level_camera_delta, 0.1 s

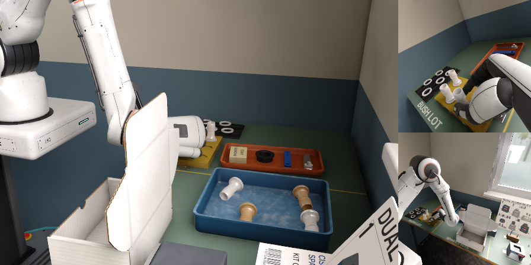R -45 419 1032, -8 57 82, 99 -6 14, 9, tips 23 45 176, 22 86 179, 9 64 89, -14 61 79, -31 60 72. Base. Camera 478, 0 36 93, 100 0 0

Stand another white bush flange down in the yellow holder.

R501506501498500504491t501512497i502487496m500500500r500500500l501500500
